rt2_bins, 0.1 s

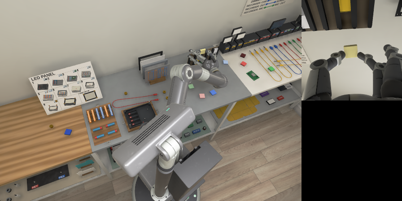R 472 -689 268, 92 -38 1, 38 92 11, 36, tips 0 -32 176, 30 100 174, 0 27 178, -30 109 169. Base. Camera -167 292 1334, 43 -33 -84, -61 -79 0

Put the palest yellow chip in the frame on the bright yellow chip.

0 136 123 122 121 130 134 220 128 128 128 128 128 128 128 128 128 128 128 128 128 128 128
